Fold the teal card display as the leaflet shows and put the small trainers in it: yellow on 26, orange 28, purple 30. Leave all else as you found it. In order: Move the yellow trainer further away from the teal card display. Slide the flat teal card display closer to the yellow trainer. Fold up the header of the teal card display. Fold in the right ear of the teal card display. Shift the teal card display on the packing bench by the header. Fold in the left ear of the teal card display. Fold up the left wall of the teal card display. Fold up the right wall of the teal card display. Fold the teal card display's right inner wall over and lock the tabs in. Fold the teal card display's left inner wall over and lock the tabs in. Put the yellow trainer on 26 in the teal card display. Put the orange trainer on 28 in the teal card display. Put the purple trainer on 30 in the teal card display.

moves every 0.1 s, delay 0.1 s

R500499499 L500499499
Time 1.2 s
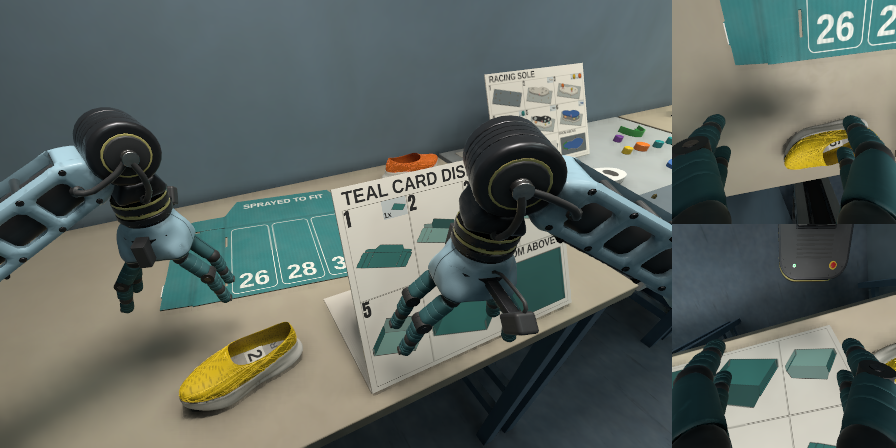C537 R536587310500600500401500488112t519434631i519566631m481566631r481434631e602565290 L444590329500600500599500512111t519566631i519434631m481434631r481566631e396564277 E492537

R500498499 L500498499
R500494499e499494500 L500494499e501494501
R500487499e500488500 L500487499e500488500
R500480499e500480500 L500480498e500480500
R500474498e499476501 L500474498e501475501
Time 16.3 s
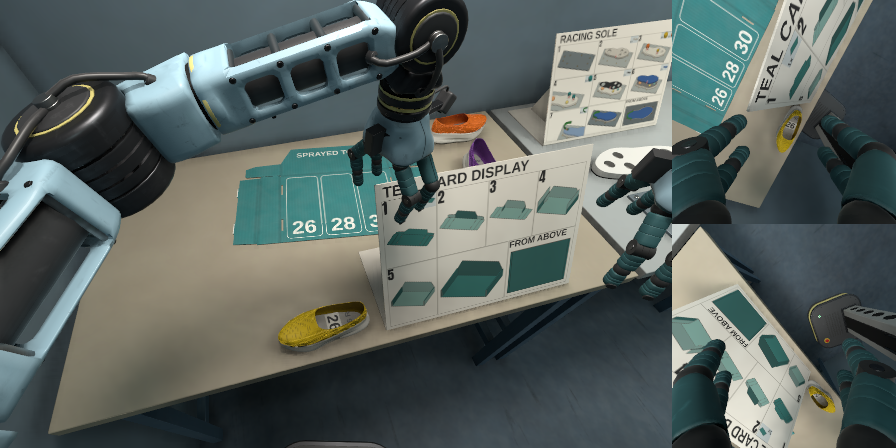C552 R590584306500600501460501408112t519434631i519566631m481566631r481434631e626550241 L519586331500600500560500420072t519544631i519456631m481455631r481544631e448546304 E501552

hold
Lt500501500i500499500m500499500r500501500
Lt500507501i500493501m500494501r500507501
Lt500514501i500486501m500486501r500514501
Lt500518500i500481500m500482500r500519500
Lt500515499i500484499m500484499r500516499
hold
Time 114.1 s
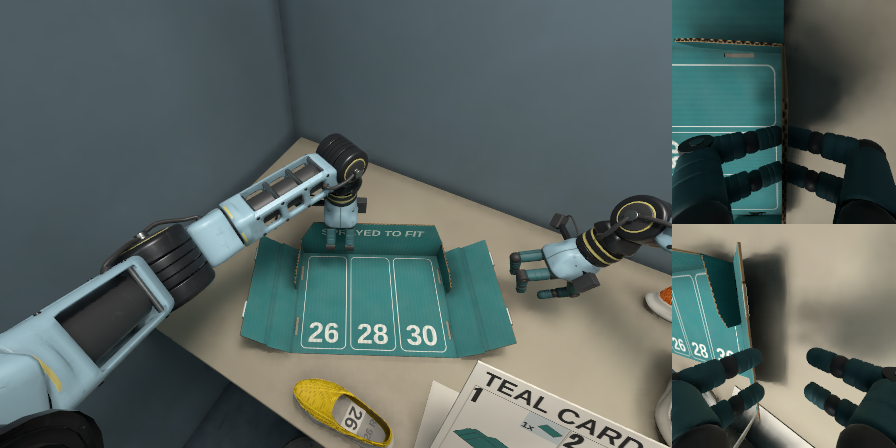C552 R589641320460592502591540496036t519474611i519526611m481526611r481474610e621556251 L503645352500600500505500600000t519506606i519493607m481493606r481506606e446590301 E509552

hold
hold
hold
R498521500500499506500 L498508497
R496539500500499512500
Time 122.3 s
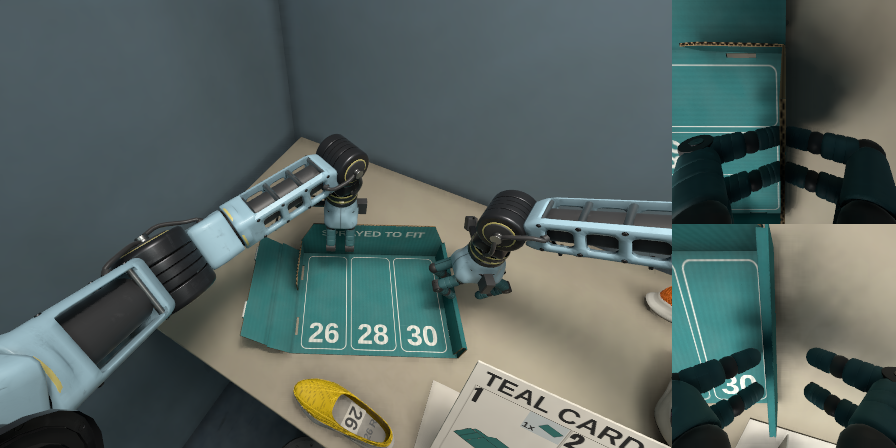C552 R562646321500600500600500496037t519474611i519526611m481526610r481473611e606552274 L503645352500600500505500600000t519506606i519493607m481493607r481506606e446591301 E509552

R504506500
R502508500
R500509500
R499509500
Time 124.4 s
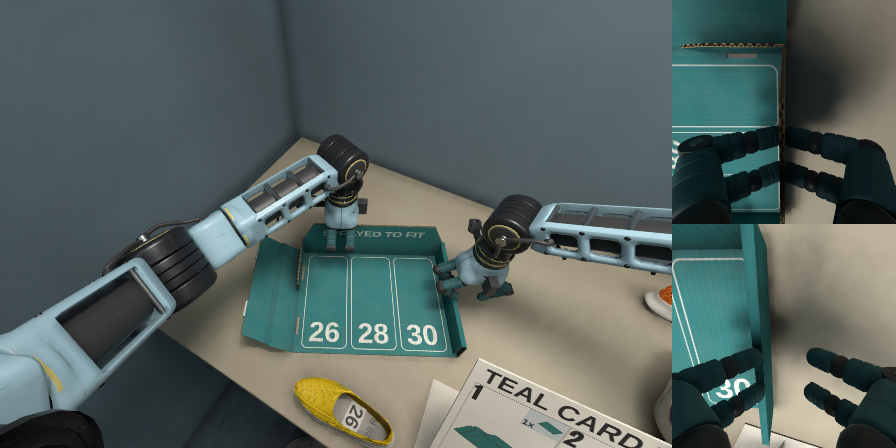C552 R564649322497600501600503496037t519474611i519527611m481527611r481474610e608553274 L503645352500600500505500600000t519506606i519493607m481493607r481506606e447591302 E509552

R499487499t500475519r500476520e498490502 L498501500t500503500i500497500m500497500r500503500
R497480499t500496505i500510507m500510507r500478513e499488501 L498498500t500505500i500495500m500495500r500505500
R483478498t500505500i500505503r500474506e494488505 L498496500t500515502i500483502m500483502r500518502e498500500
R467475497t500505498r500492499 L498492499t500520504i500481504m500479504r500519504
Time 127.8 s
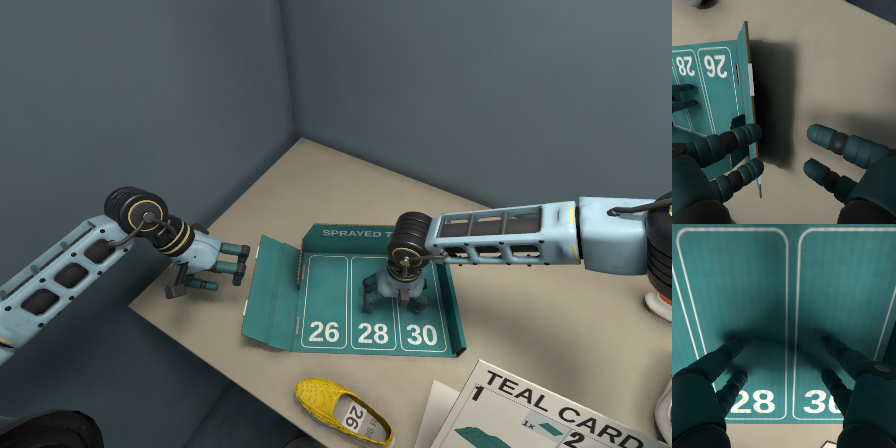C552 R529658320500600500600500496080t518452631i519548631m481549631r481452631e585561289 L450641326541591499409541504036t519526611i519474611m481474611r481526611e389593261 E509552

Ri500497501r500497501
L502501502
Rm500496502
hold
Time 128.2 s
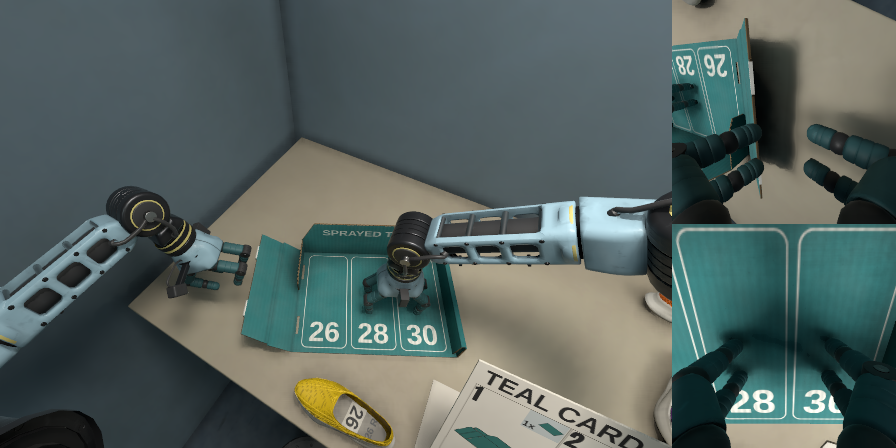C552 R529658320500600500600500496080t518452631i519548631m481548631r481452631e585561288 L450642326541591499409541504036t519526611i519474611m481474611r481526611e390593261 E509552

hold
Rm500496501
Rt501500500m500497501r500500501 L501512501500500497500
Rt500506500i500490500m500491500r500509500 L501533502499500492500
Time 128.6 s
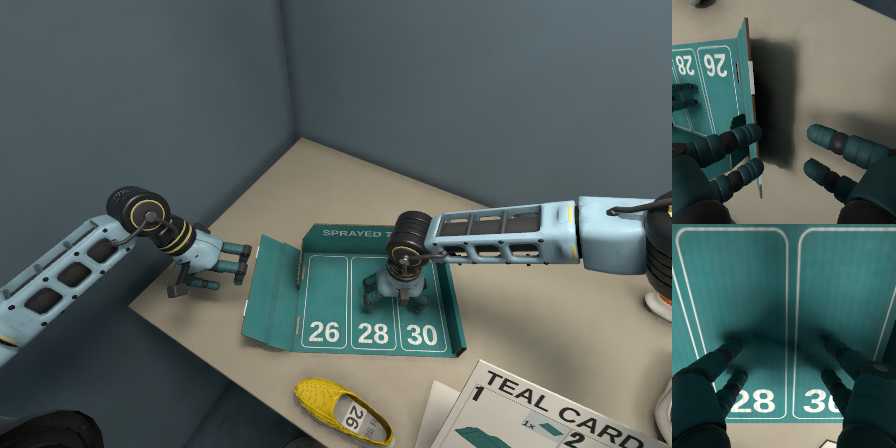C552 R529657320500600500600500496081t518451631i519548631m481548632r481452631e585561289 L450642326541591499409541504036t519526611i519474611m481474611r481526611e390594261 E509552

Rt500511500i500483500m500483500r500517500 L505539502499500487500
Rt500514500i500479499m500479499r500521499 L512525501500500485500
Rt500510500i500484500m500483500r500516500 L519505500500500486500
Rt500504500i500492500m500490500r500509500 L522493499500499489500
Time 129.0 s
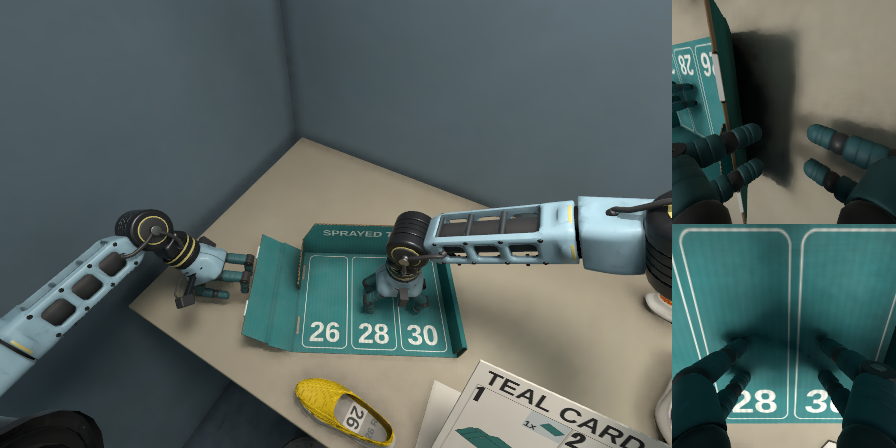C552 R529657320500600500600500496066t519458631i519541631m481543631r481458631e585561288 L453652326554584497416554504036t519526611i519474611m481474611r481526611e393598259 E509552

Rt500499501i500500501m500498501r500502501 L525488500500499491500
Rt500497501i500503501m500500501r500500501 L528488500500500493500
Rt500496501i500504501m500502501r500498501 L531488500500500494500
Rt500496500i500506500m500504500r500497500 L534490499
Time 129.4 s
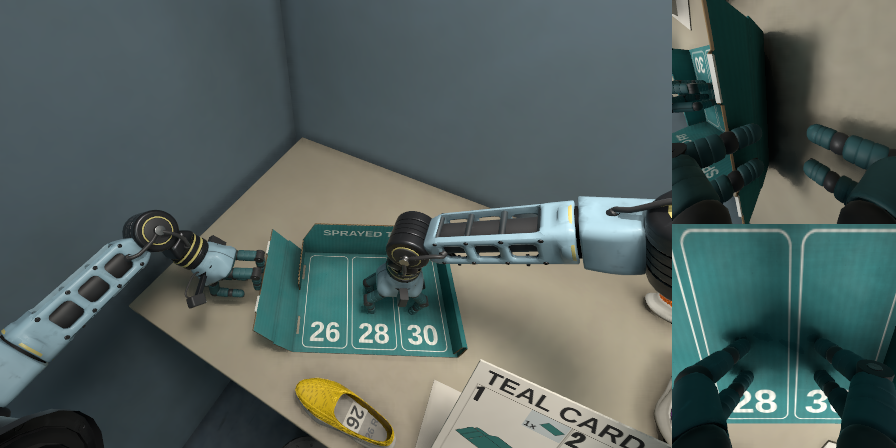C552 R529657321500600500600500496063t519459631i519538631m481540631r481459631e585561289 L462648326563578497422563503036t519526611i519474610m481474611r481526611e395600258 E509552

Rt500495500i500507500 L535493499
Rm500505500r500496500 L536494500
Ri500508500 L533496500
Rt500495500m500506501 L529498500500500499500
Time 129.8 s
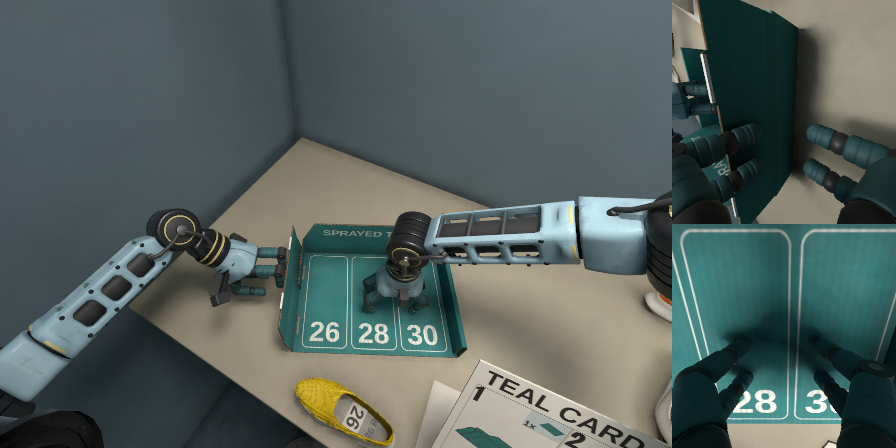C552 R529657320500600501600500496063t519459631i519538631m481540631r481458631e585561289 L473645326565576497424565503036t519526611i519474610m481474611r481526611e399603261 E509552

Rr500495500 L525502499500500498500
Rt500495500i500506500 L522507499500500497500i500499500
Rt500495500 L520510499i500498501m500498501
L518513500i500497502
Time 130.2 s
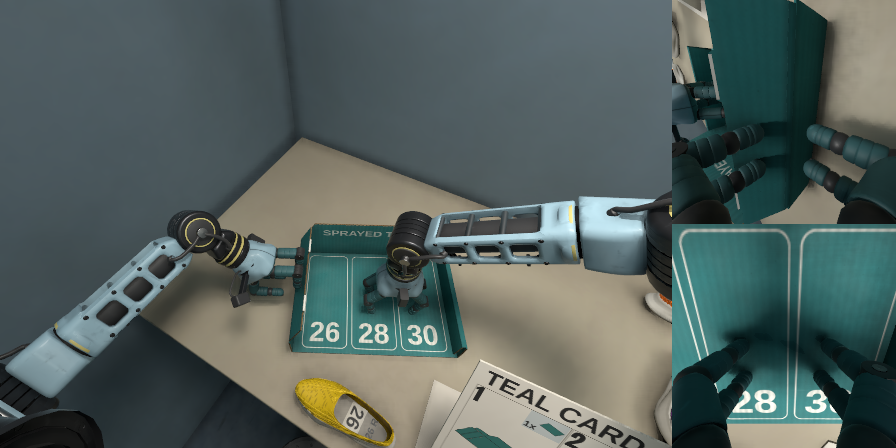C552 R529657320500600500600500496070t519458631i519545631m481540631r481457631e585561288 L481646325567575497425567503034t519526611i519476609m481476609r481526611e403605263 E509552

Rm500507500 L514514500500500502500i500496502m500497502
Ri500501500 L510514500500500506500m500496502
L506512500500500512500i500495503
L505511500500500518500m500496503
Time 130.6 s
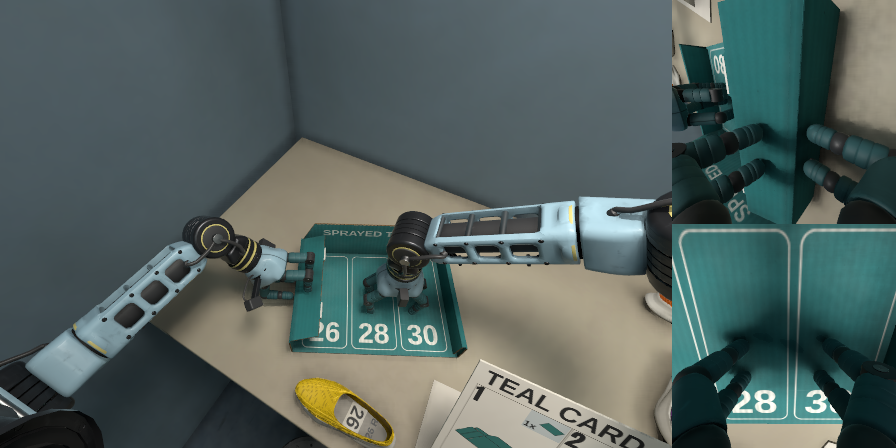C552 R529657321500600500600500496071t519458631i519546631m481540630r481456631e585561289 L485650325565576497424565503035t519526611i519475610m481474610r481526611e406607264 E509552

Rm500507501 L504509500501500522500
L503508500501500523500i500497502
L502507500501500524500
Rt500495500 L501507500501500524500
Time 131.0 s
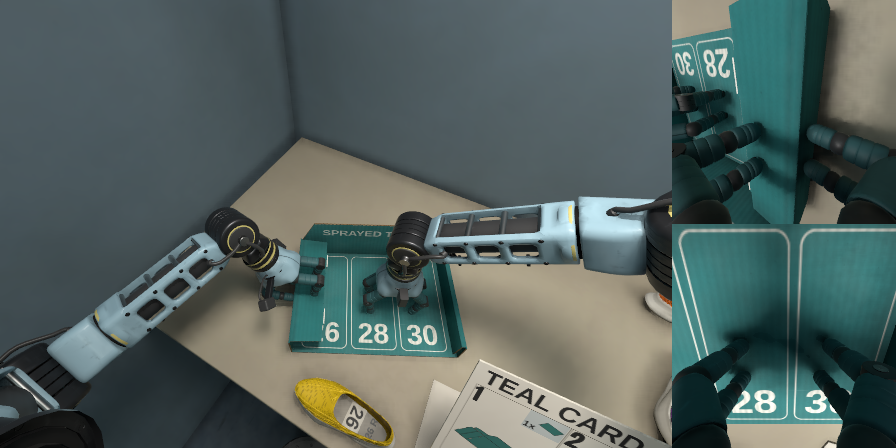C552 R529657320500600500600500496072t519458631i519546631m481539630r481456631e585561289 L485653325545589498411545504038t519526611i519472612m481472612r481526611e409607269 E509552

L501508501501500524500i500499500m500499500
L500509501500500523500m500500499
L499510501500500522500m500501499
L498513501501500522500i500499500m500501499
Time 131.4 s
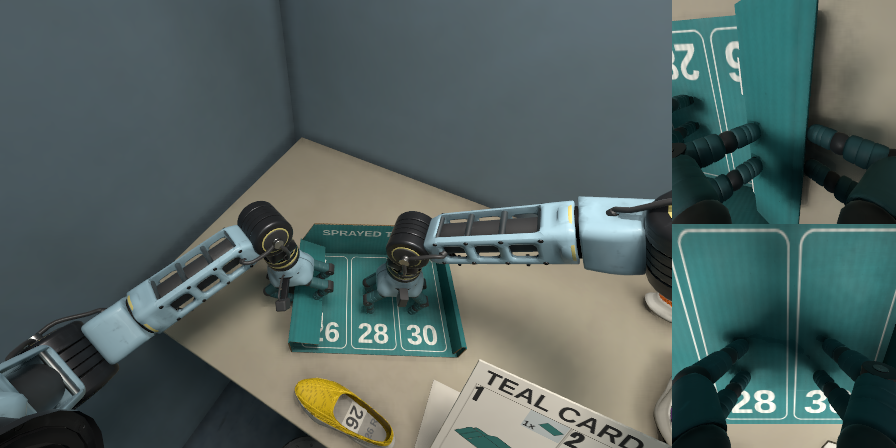C552 R529657321500600500600500496072t519458631i519546631m481539630r481456631e585561289 L485655325519598499402519504037t519526611i519473611m481473612r481526611e415607276 E509552

L496515501501500518500
L493514501
L491512500i500499500
L490510500500499502500
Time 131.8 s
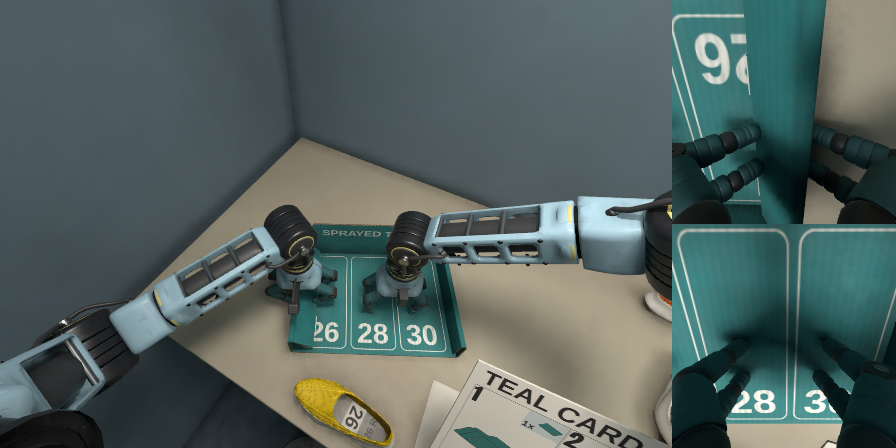C552 R529657320500600500600500496072t519457631i519546631m481539631r481455631e584561289 L483659325502600500400502505037t519526611i519473611m481474611r481526611e421607280 E509552

L492508500i500499500
hold
hold
L497503500
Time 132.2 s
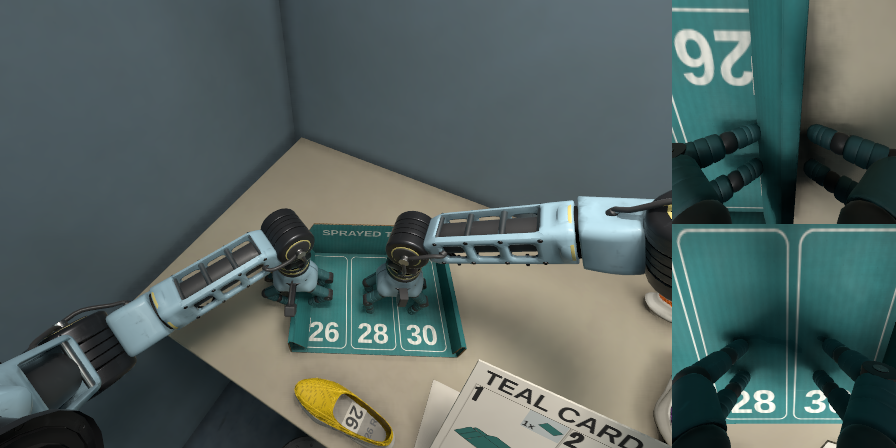C552 R529657320500600500600500496072t519457631i519546631m481539631r481455631e584561289 L481661325501600500400501504036t519526611i519474611m481474611r481526611e420607279 E509552

hold
hold
hold
hold
Lt500497498i500499500r500497498
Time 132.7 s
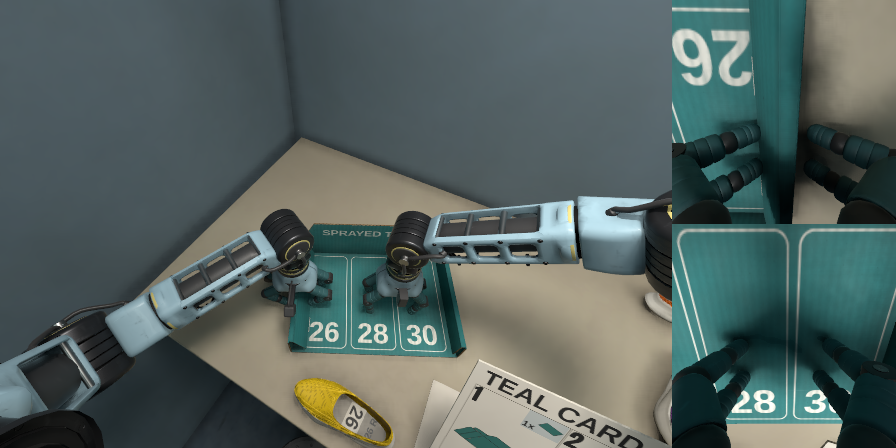C552 R529657320500600500600500496072t519457631i519546631m481539631r481455631e584561289 L481661325501600501400501504035t519525610i519474611m481474611r481525610e420607279 E509552

Li500499500
L497502500t500497499i500500501r500496499
Lt500495500i500500501r500495500
L496503500t500495500i500500501r500495500
Lt500495500i500501500r500495500
Lt500495500i500501500r500495500
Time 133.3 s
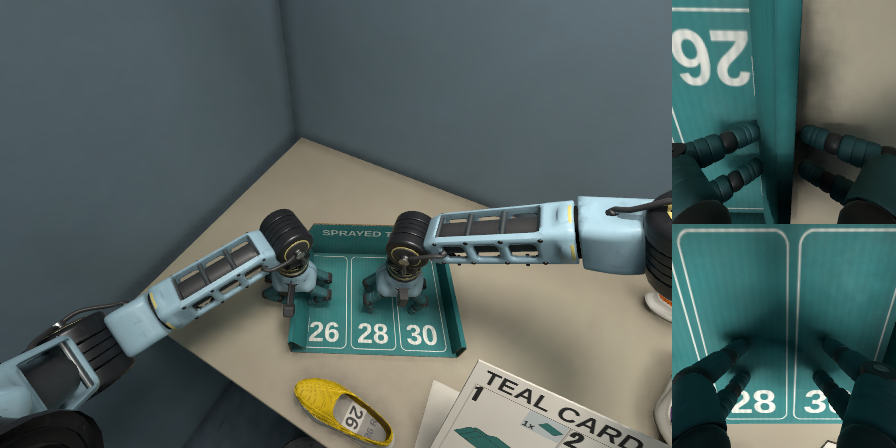C552 R529657320500600500600500496072t519457631i519546631m481539631r481455631e584561289 L481661325501600501400501504030t519520609i519473611m481473611r481520609e420607279 E509552

L496503500t500495500i500501500r500495500
Lt500495500i500501500r500495500
L495503500t500495500i500501500r500495500
Lt500495500i500501500r500495500
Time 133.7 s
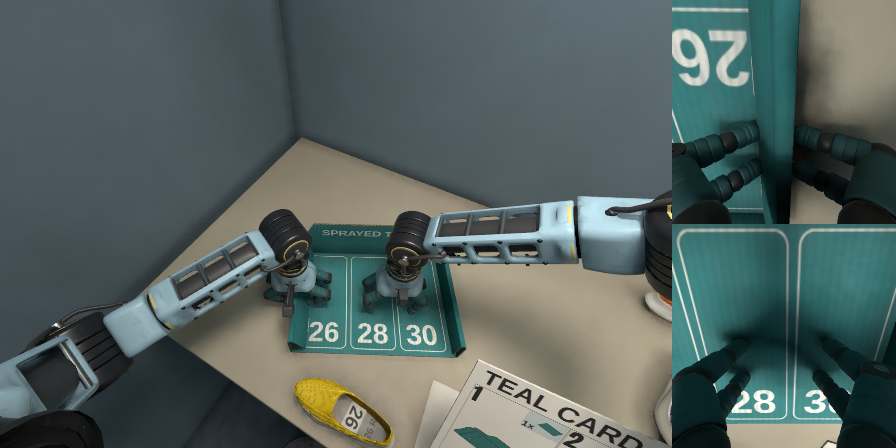C552 R529657320500600500600500496073t519457631i519546631m481539631r481455631e584561289 L480661325501600501400501504024t519514609i519473611m481473611r481515609e419607279 E509552

L495503501t500495500i500501500r500495500
Lt500499500i500501500r500495500
L495504500m500501500r500499500
L495504500t500496496i500509496m500508496r500495495
L494504500t500492494i500516492m500515492r500490491
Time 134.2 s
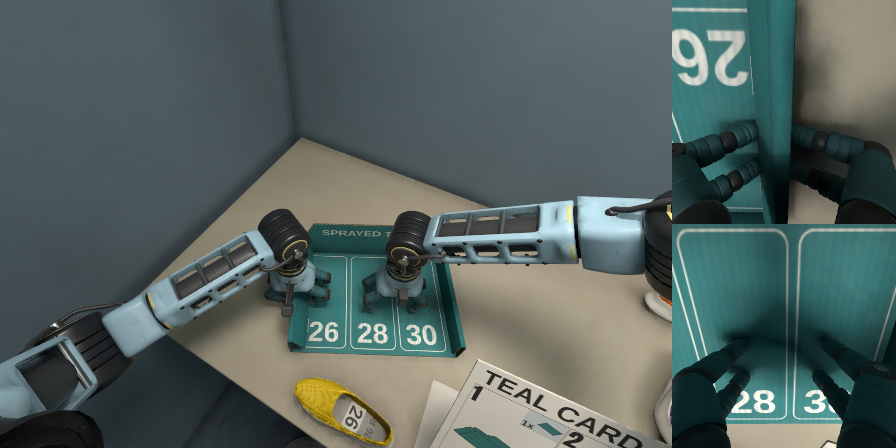C552 R529657321500600500600500496073t519457631i519546631m481538630r481455631e584561289 L480661325501600501400501504022t519511610i519472612m481473612r481510610e419607279 E509552

Lt500490491i500520488m500520488r500486487
L494503501t500491494i500518490m500518490r500487490
hold
L494502500t500493495r500489491
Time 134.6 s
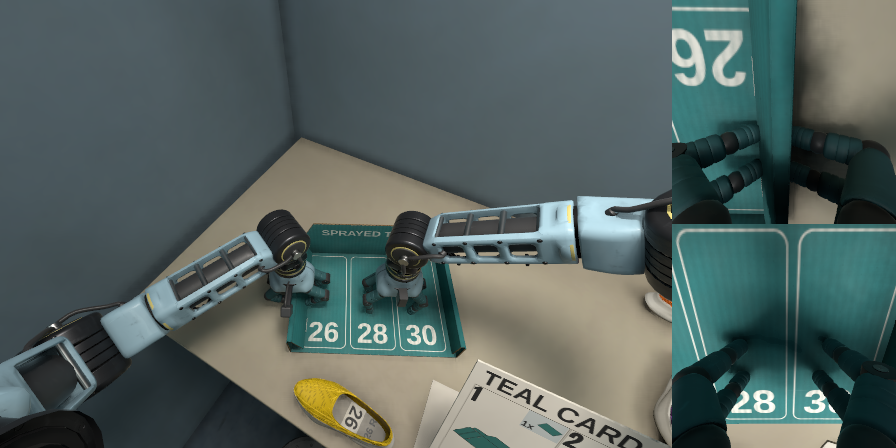C552 R529657320500600500600500496073t519457631i519546631m481538630r481455631e584561289 L479661325501600500400501504017t519508607i519475610m481475609r481508607e418607279 E509552

L494501500i500516492m500516492
L495500500m500514493r500491492
L495500500t500496497i500511494m500511494r500492493
Li500509495m500509495r500493495
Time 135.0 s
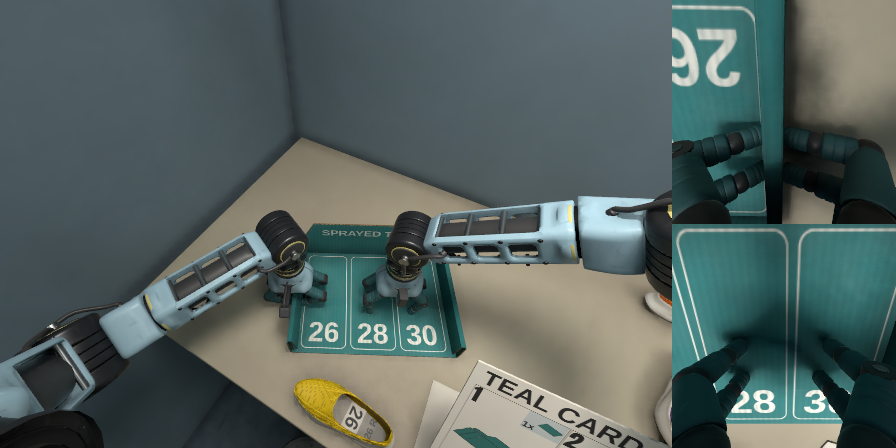C552 R529657320500600500600500496073t518457631i519546631m481538630r481455631e584561288 L479662325500600500400500504007t519505605i519481608m481481608r481504605e418607278 E509552

L496500501r500494495
Lt500493498i500510493m500510493r500490495
hold
Li500510492
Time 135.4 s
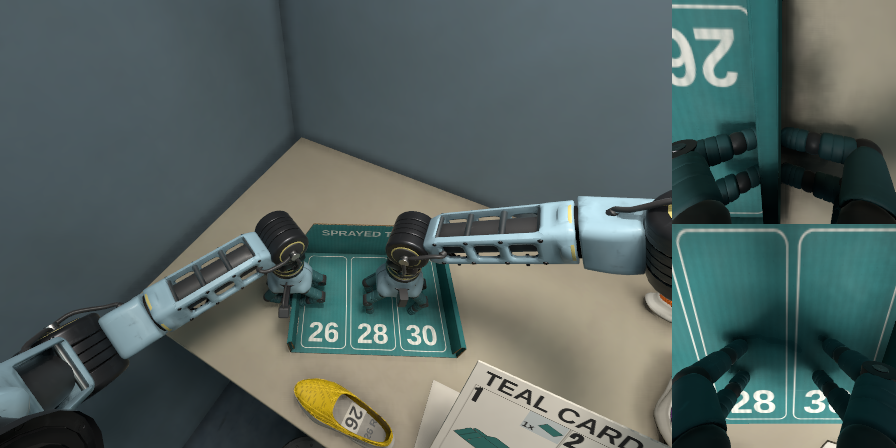C552 R529657320500600500600500496073t518457631i519546631m481538630r481455631e584561288 L478662325500600500400500504004t519503605i519483608m481482607r481503605e418607278 E509552

Lm500511492
L498500500t500496498i500509494m500509494r500493495
L502500500t500499499i500503498m500503498r500498498
L505499500t500501500i500499500m500499500r500501500
L507497500t500504500i500497500m500497500r500504500
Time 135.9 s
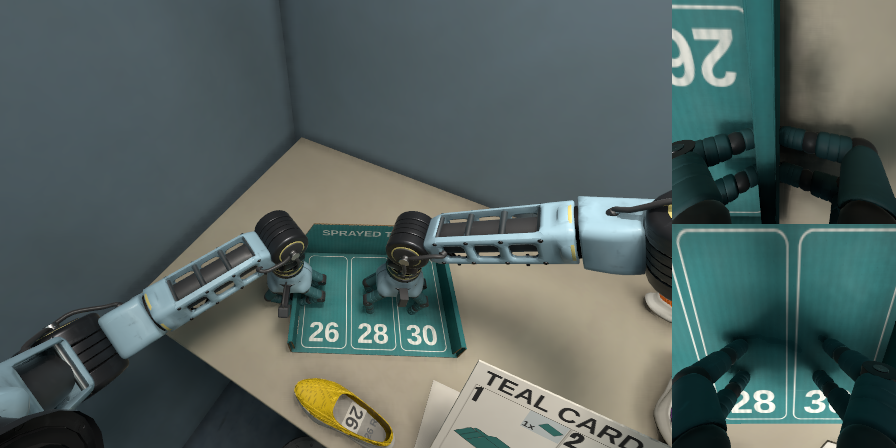C552 R529657320500600500600500496073t518457631i519546631m481539630r481455631e584561288 L478662325500600500400500504004t519502606i519481608m481481608r481502606e418607279 E509552

L508493500t500505500i500496500m500496500r500505500
L507488500t500522501i500484509m500484510r500522501
L504483500t500524501i500487508m500487509r500526501
L500478500t500523501i500495503m500494504r500525500
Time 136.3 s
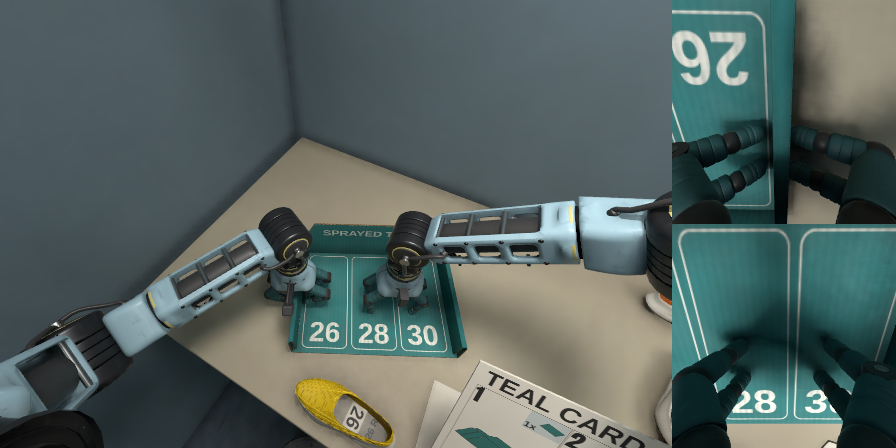C552 R529657320500600500600500496073t518458631i519547631m481540631r481456631e585561288 L481659325501600500400501504027t519516608i519473612m481473613r481515608e420607279 E509552

L498476501t500507502i500503497m500503497r500509502
L496475501t500502502m500506495r500502502
L494477500i500503497
L490483500r500501501e489492505
